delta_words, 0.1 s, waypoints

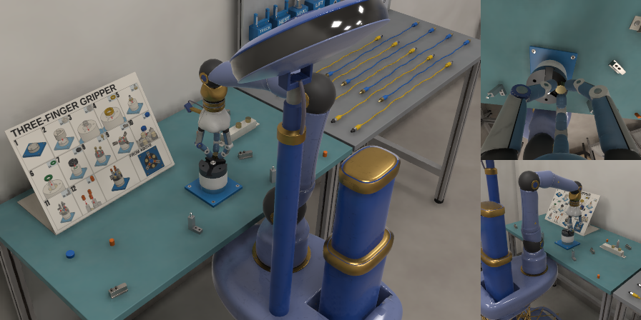R -63 1057 1424, 0 100 -1, 91 0 42, 17, tips 0 -16 146, 13 9 147, -16 10 147. Base. Camera 1170, 1 61 80, 100 -1 0

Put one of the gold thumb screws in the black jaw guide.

R up 1 tipnear 1 ccw 39 tipleft 1 open 1t500500500i501500500m500500499 B500500500
